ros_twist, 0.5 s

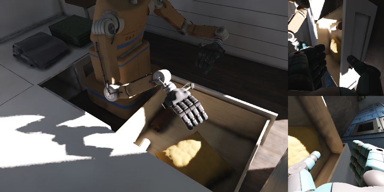R 766 -316 430, 81 -22 -55, 44 -41 80, 106, tips 0 -68 180, 43 63 183, 14 63 183, -14 63 183, -43 63 183. L 602 172 391, 1 -84 -54, -2 54 -84, 72, tips 0 51 180, 43 -46 184, 14 -46 184, -14 -46 184, -43 -46 184. Camera 1057 -992 1263, -49 56 -67, 79 60 -7

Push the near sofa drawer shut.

right_twist: {linear: {x: 0.050, y: -0.011, z: 0.033}, angular: {x: 0.33, y: -0.19, z: -0.60}}
right_gripper: {position: 0.085}
right_thumb: {thumb_x: 0.000, thumb_y: 0.015, thumb_z: 0.000}
right_index: {index_x: 0.000, index_y: -0.016, index_z: 0.000}
right_middle: {middle_x: 0.000, middle_y: -0.016, middle_z: 0.000}
right_ring: {ring_x: 0.000, ring_y: -0.016, ring_z: 0.000}
right_little: {little_x: 0.000, little_y: -0.016, little_z: 0.000}
left_twist: {linear: {x: -0.006, y: 0.019, z: -0.217}, angular: {x: 0.00, y: 0.00, z: -0.02}}
left_gripper: {position: 0.055}
left_thumb: {thumb_x: 0.000, thumb_y: -0.012, thumb_z: 0.000}
left_index: {index_x: 0.000, index_y: 0.014, index_z: 0.000}
left_middle: {middle_x: 0.000, middle_y: 0.014, middle_z: 0.000}
left_ring: {ring_x: 0.000, ring_y: 0.014, ring_z: 0.000}
left_little: {little_x: 0.000, little_y: 0.014, little_z: 0.000}
